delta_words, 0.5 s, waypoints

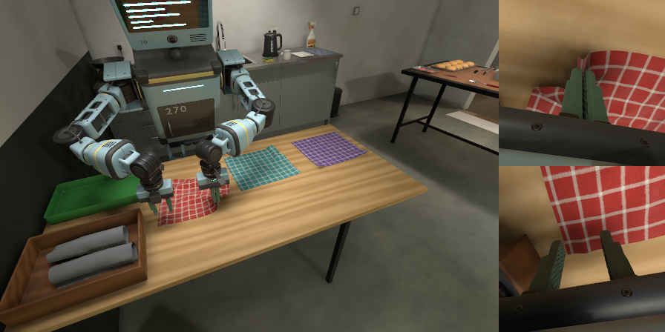R -340 631 612, -1 100 4, 97 0 25, 43. L -152 637 669, 1 100 -4, -96 -1 -29, 2. Base. Camera 681, -2 59 81, 100 4 0

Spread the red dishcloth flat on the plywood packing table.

R right 7 down 21 near 6 L right 0 tipaway 0 close 1
